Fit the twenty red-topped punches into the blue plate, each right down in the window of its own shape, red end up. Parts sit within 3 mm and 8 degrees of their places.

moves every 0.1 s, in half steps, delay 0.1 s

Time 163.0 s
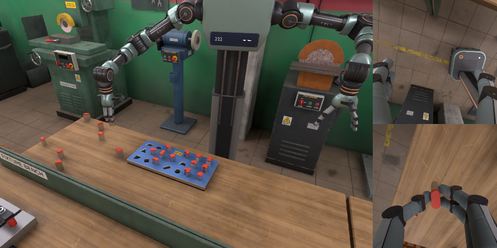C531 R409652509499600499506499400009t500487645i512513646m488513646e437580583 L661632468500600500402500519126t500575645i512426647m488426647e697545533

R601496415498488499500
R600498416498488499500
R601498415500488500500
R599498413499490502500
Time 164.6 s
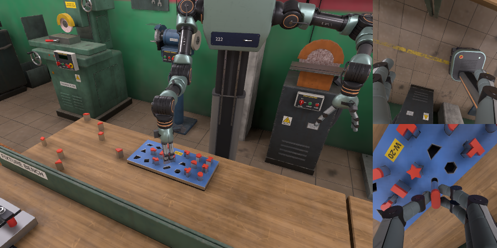C531 R482658445501600497533497406009t500487645i512513646m488513646e495598526 L661632468500600500402500519126t500575645i512426647m488426647e697545533

hold
hold
hold
R498502503
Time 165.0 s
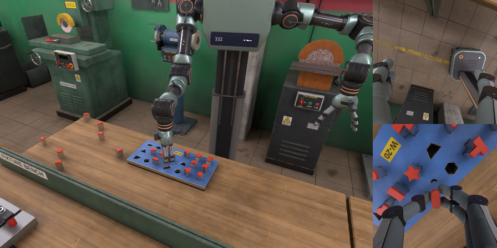C531 R481660445501600497533497406009t500487645i512513646m488513646e495598526 L661632468500600500402500519126t500575645i512426647m488426647e697545533

R496506502
R495510504499500502500
R494508501
R498510503
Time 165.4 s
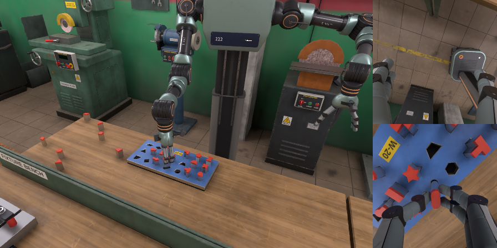C531 R481662445500600496533497406009t500487645i512513646m488513646e495598526 L661632468500600500402500519126t500575645i512426647m488426647e697545533

R499508502
R499510502
R499510502
R498514503
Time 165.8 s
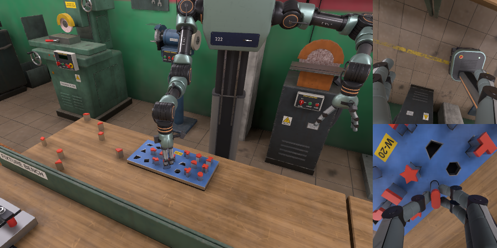C531 R481665445500600496533497406009t500487645i512513646m488513646e495598526 L661632468500600500402500519126t500575645i512426647m488426647e697545533

R498514503
R498510503
R499504502
R499502502
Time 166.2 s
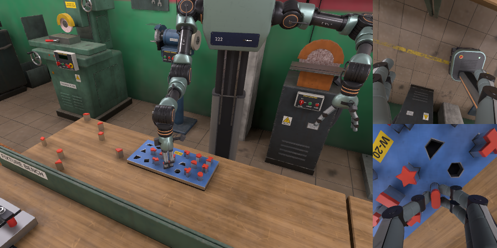C531 R481667445500600496533497406009t500487645i512513646m488513646e495598525 L661632468500600500402500519126t500575645i512426647m488426647e697545533

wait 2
Rt500505498i500496498m500495498
Rt500499500i500499500m500499500
Rt500498500i500502500m500502500
R498498503t500497500i500503500m500503500
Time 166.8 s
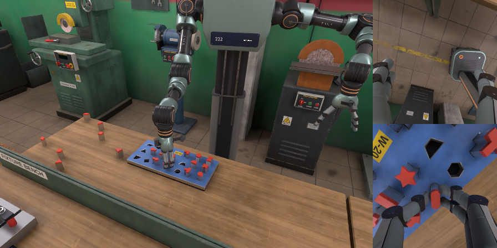C531 R481668445500600496533497406012t500485646i512514646m488514647e495597525 L661632468500600500402500519126t500575645i512426647m488426647e697545533

Ri500503500m500503500
hold
Rt500498500i500501500m500501500
hold
R499490502
R499478502t500499500
R497462505t500496500i500503500m500503500
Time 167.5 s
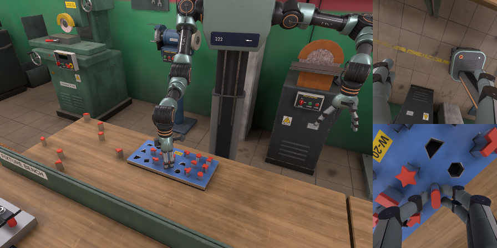C531 R481667445500600496533497406017t500482645i512517646m488517647e495598525 L661632468500600500402500519126t500575645i512426647m488426647e697545533

R490448512
R471452527501498498500m500503500
R444472548503494499500t500499500
R423492567502494501500
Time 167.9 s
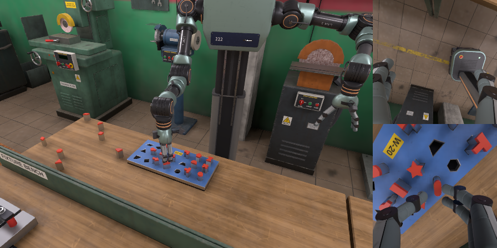C531 R477658448500600497534497406023t500479646i512519646m488519647e491601530 L661632468500600500402500519126t500575645i512426647m488426647e697545533

R412500577500494500500
R407500581501492498500
R403498583503492499500
R404498581502492501500
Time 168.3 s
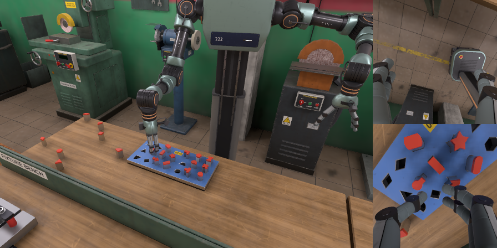C531 R462658462500600497538497408024t500479646i512520646m488520647e481604541 L661632468500600500402500519126t500575645i512426647m488426647e697545533

R405498580500492500500
R407500581500492500500
R403500583502492501500
R405500584502494501500
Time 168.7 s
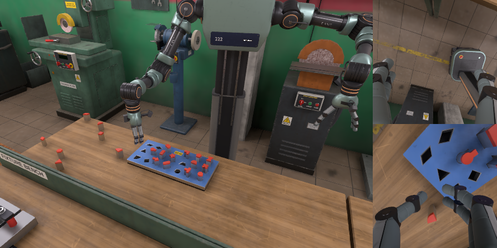C531 R440658480500600498544498410024t500479646i512520646m488520647e461602560 L661632468500600500402500519126t500575645i512426647m488426647e697545533

R404498581500494500500
R403498583501492498500
R407498581503492499500
R407500581502492501500
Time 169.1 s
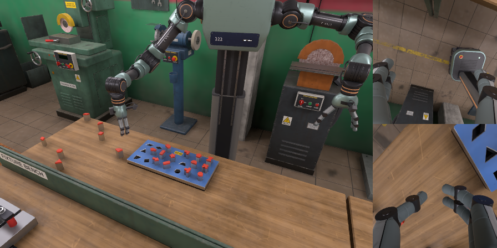C531 R422658495500600498548499412024t500479646i512520646m488520647e449594571 L661632468500600500402500519126t500575645i512426647m488426647e697545533

R407498581500492500500
R406498583500492500500
R406498583502494501500
R410500580502494501500
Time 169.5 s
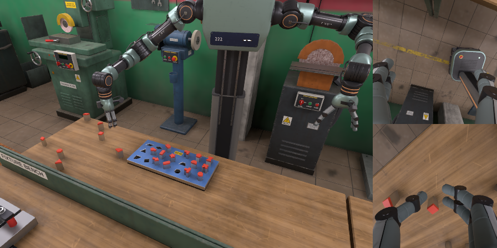C531 R403658511500600499553499415024t500479646i512520646m488520647e438582581 L661632468500600500402500519126t500575645i512426647m488426647e697545533

R417498573500494500500
R434502560500494500500
R459510538
R482512517501498503500
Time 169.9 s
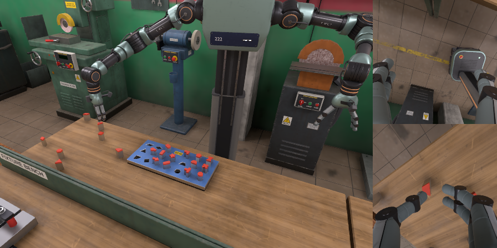C531 R386658526500600500557499418024t500479646i512520646m488520647e433574584 L661632468500600500402500519126t500575645i512426647m488426647e697545533

hold
hold
R502498501500500500500
R501498503
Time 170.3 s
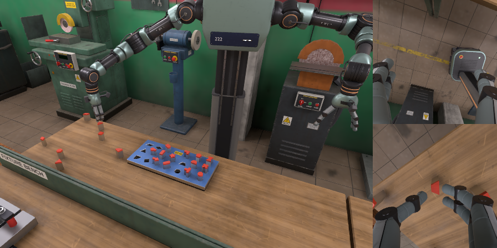C531 R383660528499600500557500418024t500479646i512520646m488520647e434575584 L661632468500600500402500519126t500575645i512426647m488426647e697545533

hold
R501502503
R501510503
R503524502
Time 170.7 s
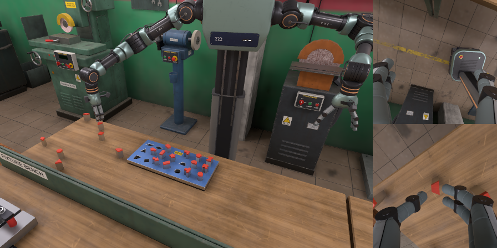C531 R383660528499600500557500418024t500479646i512520646m488520647e434576583 L661632468500600500402500519126t500575645i512426647m488426647e697545533

R502540501501500498500
R502544501t500505500i500496500m500495500
R502534501
R501518503t500505500i500496500m500495500
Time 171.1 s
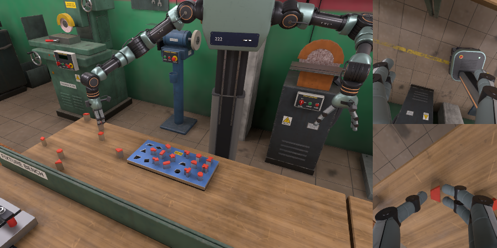C531 R383668528501600500557500418020t500481646i512518646m488518647e437581578 L661632468500600500402500519126t500575645i512426647m488426647e697545533

R501506503t500505500i500496500m500495500
Rt500505500i500496500m500495500
Rt500500499i500498500m500499500
Rt500504498i500498499m500497499
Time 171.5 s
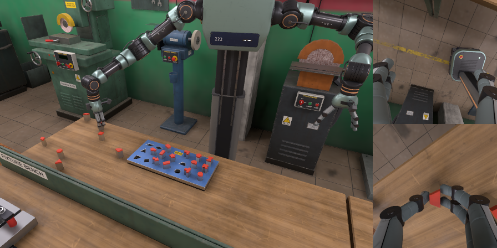C531 R383670528500600500558500418013t500485646i512515647m488514647e438582578 L661632468500600500402500519126t500575645i512426647m488426647e697545533

Rt500508496i500495498m500494497
Rt500512495i500493497m500492496
hold
Ri500493497
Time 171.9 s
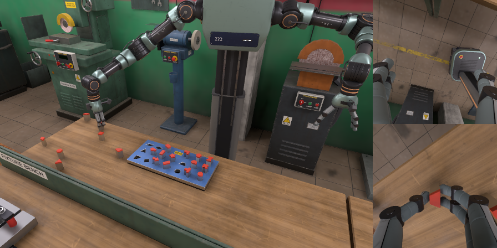C531 R383670528500600500558500418011t500485645i512514646m488514646e438582578 L661632468500600500402500519126t500575645i512426647m488426647e697545533

Rt500510496
hold
R502488501
R506474499
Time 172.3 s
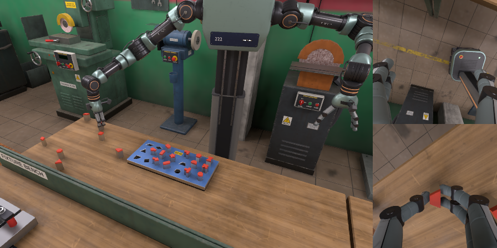C531 R383670528500600500558500418011t500486645i512514646m488514646e438582578 L661632468500600500402500519126t500575645i512426647m488426647e697545533

R519450488499506502500
R546424472498512499500
R575420452498518499500
R600436438501524498500
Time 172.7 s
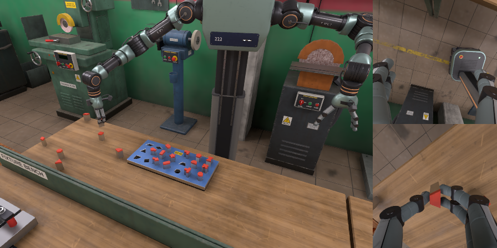C531 R387661525500600500554500416011t500486645i512514646m488514646e435577584 L661632468500600500402500519126t500575645i512426647m488426647e697545533

R613464429501530498500
R612484426498530499500
R613494425498530499500
R612498426498530499500
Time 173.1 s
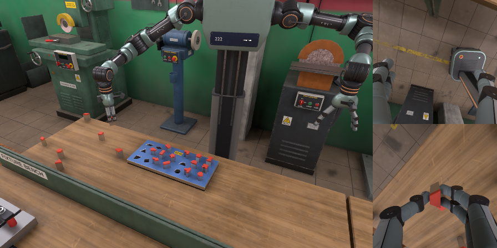C531 R412652509500600500535500406011t500486645i512514646m488514646e439583582 L661632468500600500402500519126t500575645i512426647m488426647e697545533

R612498426499530497500
R611498428499528497500
R614498427498528499500
R615498426498530499500
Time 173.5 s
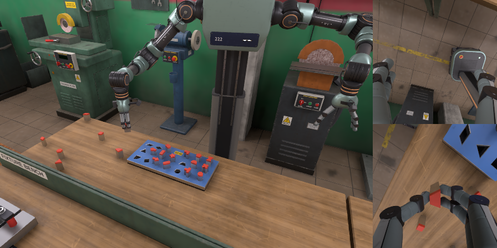C531 R432652495501600499517499402011t500486645i512514646m488514646e450595573 L661632468500600500402500519126t500575645i512426647m488426647e697545533

R611496428498530499500
R614498427498528499500
R610498430500528500500
R611498428498528499500
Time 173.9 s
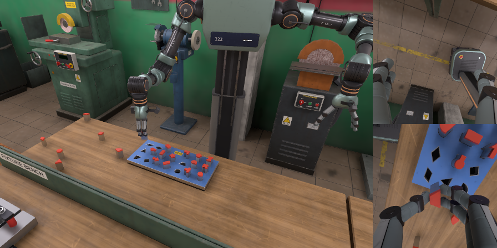C531 R459652478501600498494498400011t500486645i512514646m488514646e477608554 L661632468500600500402500519126t500575645i512426647m488426647e697545533

R611498428497528501500
R611498428498528499500
R611498428498530499500
R604498433498528499500
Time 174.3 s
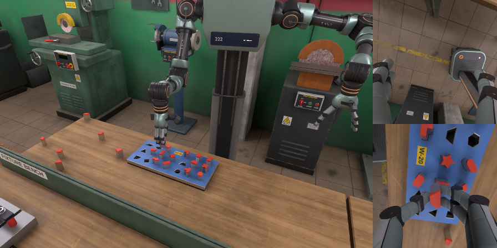C531 R479652464501600498476498403011t500486645i512514646m488514646e494608543 L661632468500600500402500519126t500575645i512426647m488426647e697545533

R586510445500522500500
R556528464499514502500
R531538481497508501500
R510534495498504499500
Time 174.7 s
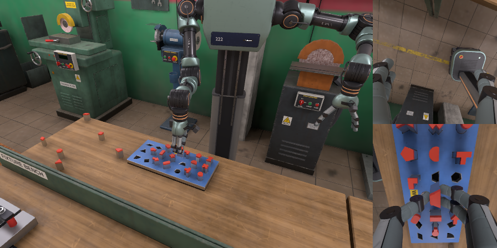C531 R498656452500600497460498408011t500486645i512514646m488514646e508603532 L661632468500600500402500519126t500575645i512426647m488426647e697545533

R499520502
hold
R498500503
hold
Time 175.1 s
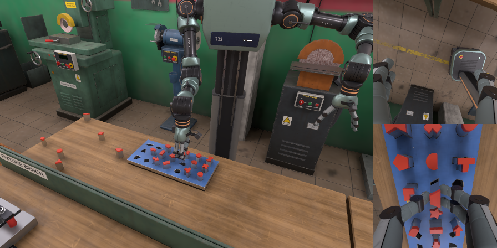C531 R498660451501600497459498409011t500486645i512514646m488514646e508603532 L661632468500600500402500519126t500575645i512426647m488426647e697545533

hold
R499502502
R499506502
R499510502
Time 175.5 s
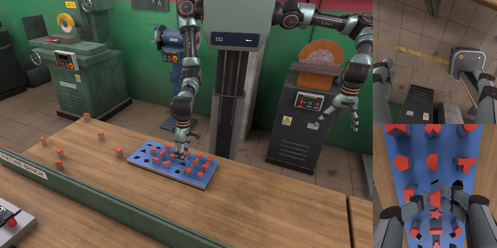C531 R499661451501600497459498409011t500486645i512514646m488514646e508603532 L661632468500600500402500519126t500575645i512426647m488426647e697545533

R498510503
R498508503
R498508503
R499510502
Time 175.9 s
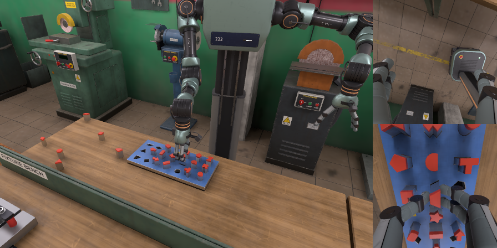C531 R498663451501600497459498409011t500486645i512514646m488514646e507603532 L661632468500600500402500519126t500575645i512426647m488426647e697545533

R499512502
R499514502
R498514503
R498510503
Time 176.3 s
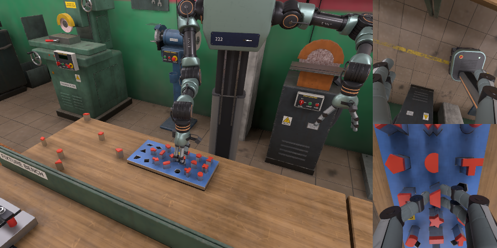C531 R498667451501600497459498409011t500486645i512514646m488514646e507603532 L661632468500600500402500519126t500575645i512426647m488426647e697545533

R499506502
hold
hold
hold
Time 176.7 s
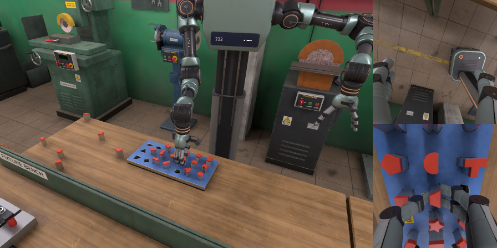C531 R498668451501600497459497409012t500485645i512515646m488514646e507603532 L661632468500600500402500519126t500575645i512426647m488426647e697545533

Rt500507498i500494498m500494499
Rt500502499i500498499m500498499
Rt500499500i500501500m500501500
Rt500498500i500502500m500502500
Rt500498500i500502500m500502500
hold
R498496503
R498490503502502501500t500499500m500501500
R499480502504504500500t500498500i500501500m500502500
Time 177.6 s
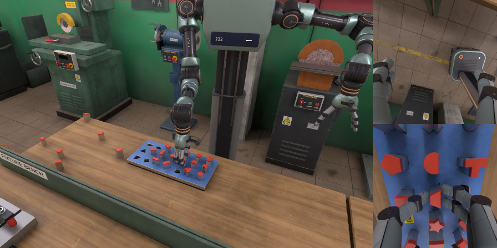C531 R498668451500600498459498409017t500483645i512517646m488516646e507603532 L661632468500600500402500519126t500575645i512426647m488426647e697545533

R500462500504502500500
R499448502
R498454503
R498470503
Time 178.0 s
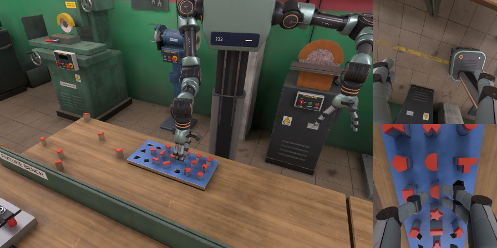C531 R498660451500600499458499409020t500481645i512518646m488518646e508602531 L661632468500600500402500519126t500575645i512426647m488426647e697545533

R498486503
hold
R499498502
hold
B501499499
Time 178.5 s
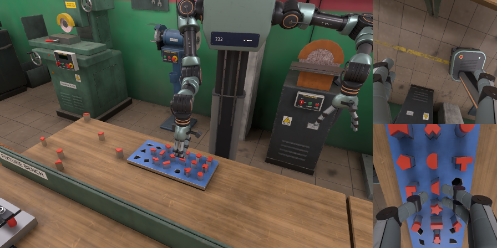C531 R498658451500600500458500409020t500481645i512518646m488518646e508602531 L661632468500600500402500519126t500575645i512426647m488426647e697545533

B505492492
B511480481
B517470472
B517469471
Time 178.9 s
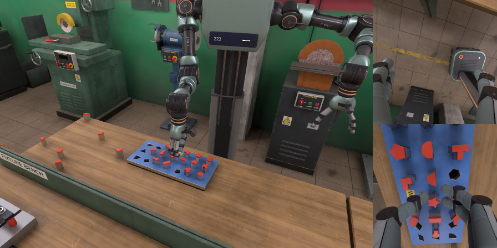C531 R491657452499600499455499411020t500481645i512518646m488518646e503602531 L654633464499600500403499523126t500575645i512426647m488426647e693545529

B512479480
hold
hold
hold
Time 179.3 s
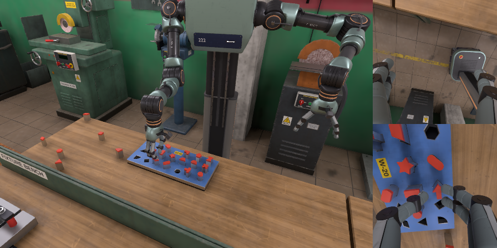C531 R472658453501600500451500413020t500481645i512518646m488518646e491602532 L635632455501600500404501527126t500575645i512426647m488426647e679544518

hold
hold
hold
hold
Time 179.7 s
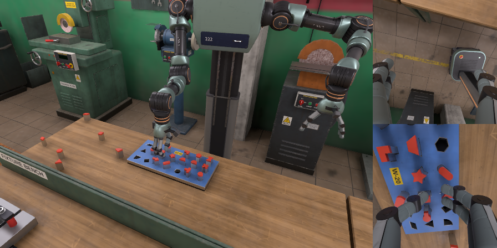C531 R476657453500600500451500413020t500481645i512518646m488518646e491602531 L640632457500600500404500527126t500575645i512426647m488426647e680545519

hold
hold
hold
R494496510t500499500i500501500m500501500
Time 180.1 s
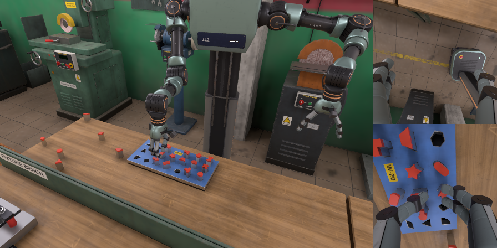C531 R475658453500600500451500413020t500481645i512518646m488518646e491602531 L639632456500600500404500527126t500575645i512426647m488426647e680545518

R477498518500498500500
R448500538500496500500
R428500559500494500500
R412498577500492500500
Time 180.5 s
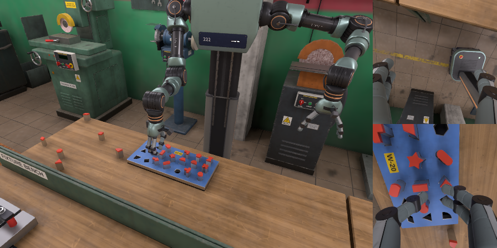C531 R469658458500600500452500412022t500480645i512519646m488519646e488604534 L639632456500600500404500527126t500575645i512426647m488426647e680545519

R410498580500492500500
R405498584500492500500
R403498583501492498500
R400498584501490498500
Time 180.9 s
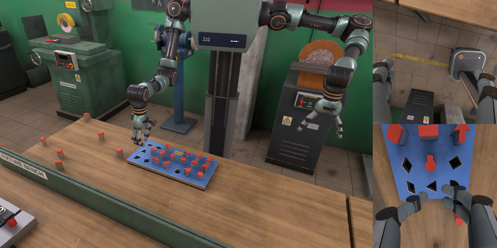C531 R450657474500600499458499409022t500480645i512519646m488519646e475609548 L639632456500600500404500527126t500575645i512426647m488426647e680545519

R402500580500492500500 L498496503
R405500580500492500500
R406500583500492500500
R404498581500492500500
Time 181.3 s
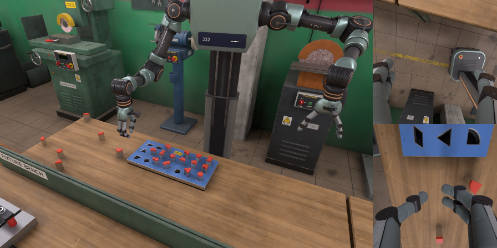C531 R428657492500600499464500407022t500480645i512519646m488519646e451605568 L639632456500600500404500527126t500575645i512426647m488426647e680546519

R402498585500492500500
R403498583500490500500
R403500583500490500500
R403500583500492500500
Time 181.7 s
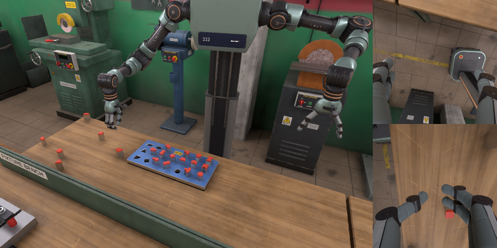C531 R408657509500600500470500405022t500480645i512519646m488519646e434593584 L639632456500600500404500527126t500575645i512426647m488426647e680546519

R407498581500492500500
R407498581500492500500
R406498583500492500500
R406498583500492500500
